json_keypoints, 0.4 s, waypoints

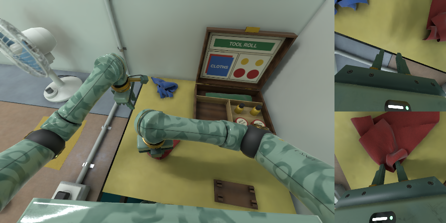R 321 51 824, 1 1 -100, 17 -99 0, 30. L 517 177 873, 15 -7 -99, -99 1 -15, 34. Base. Head 3 54. Camera 152 4 1329, 58 3 -81, 5 -100 0
{"right": {"points": [319.8, 50.8, 944.2, 316.6, 76.0, 824.4, 325.1, 27.0, 824.2]}, "left": {"points": [499.5, 185.2, 991.8, 490.9, 176.7, 869.4, 544.0, 176.3, 877.5]}, "base": [0.0, 0.0, 0.000], "head": [0.051, 0.949]}

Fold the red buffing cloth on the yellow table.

{"right": {"points": [326.6, 43.0, 992.6, 326.3, 67.9, 872.2, 341.7, 16.5, 873.5]}, "left": {"points": [499.9, 185.4, 992.0, 491.1, 176.7, 869.6, 544.3, 176.5, 877.6]}, "base": [0.1, 0.0, 0.000], "head": [0.053, 0.949]}
